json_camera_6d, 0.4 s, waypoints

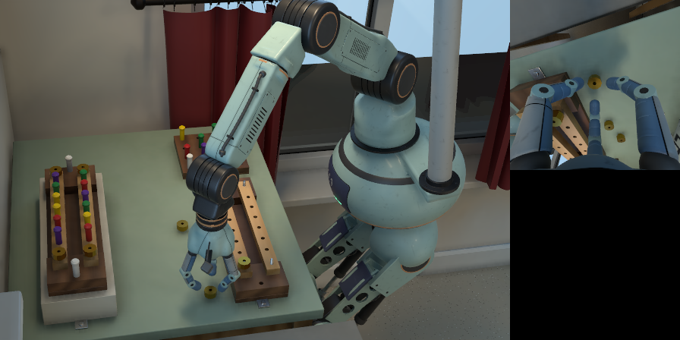R -89 219 1577, -5 81 59, -84 -35 41, 40, tips 0 -28 147, 24 14 147, -24 14 147. Base. Camera 1155, 5 -81 -59
{"arm": {"position": [-0.089, 0.219, 1.577], "rotation": [-0.538, 0.474, -0.697, -0.842, -0.350, 0.411], "gripper": 0.040, "thumb": [0.000, -0.028, 0.147], "index": [0.024, 0.014, 0.147], "middle": [-0.024, 0.014, 0.147]}, "base": [0.000, 0.000, 0.000]}

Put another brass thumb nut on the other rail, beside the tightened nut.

{"arm": {"position": [-0.090, 0.232, 1.586], "rotation": [-0.537, 0.471, -0.700, -0.841, -0.357, 0.406], "gripper": 0.040, "thumb": [0.000, -0.028, 0.147], "index": [0.024, 0.014, 0.147], "middle": [-0.024, 0.014, 0.147]}, "base": [0.000, 0.000, 0.000]}
